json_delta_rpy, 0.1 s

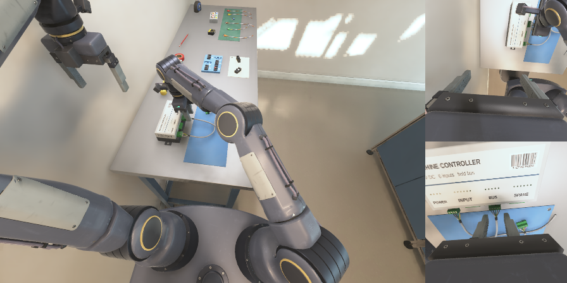R 530 176 906, 0 -18 -98, 100 0 0, 33. L 375 347 1173, 0 0 -100, 0 -100 0, 110. Camera 42 12 1473, 54 7 -84, 13 -99 0

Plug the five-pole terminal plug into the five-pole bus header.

{"right": {"position": {"x": 0.0, "y": -5.9, "z": 15.6}, "rotation": {"roll": 1.7, "pitch": 0.0, "yaw": 0.0}}, "left": {"position": {"x": 0.0, "y": -0.1, "z": 0.0}}}
